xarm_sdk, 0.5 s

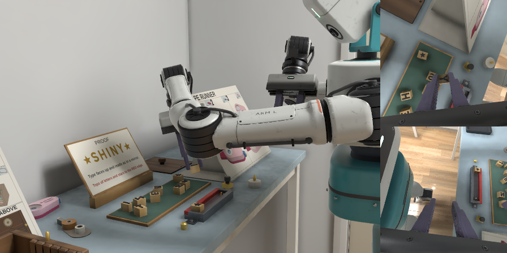R 260 -48 179, 4 50 -87, 100 -8 0, 40. L 509 -13 86, -6 -28 -96, -87 -45 19, 25. Base. Camera 65 996 391, 40 -90 -18, -91 -40 -3
right.set_servo_cartesian([260.0, -47.9, 179.2, -179.9, -30.0, 85.2])
right.set_gripper_position(265)
left.set_servo_cartesian([508.7, -13.1, 85.7, 168.7, -12.7, -60.1])
left.set_gripper_position(165)
base.move(0.0, 0.0, 0.0)

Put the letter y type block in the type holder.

right.set_servo_cartesian([260.1, -47.9, 179.0, -179.9, -30.0, 85.2])
left.set_servo_cartesian([487.4, 22.6, 85.9, 176.9, 1.1, -17.2])
left.set_gripper_position(3)
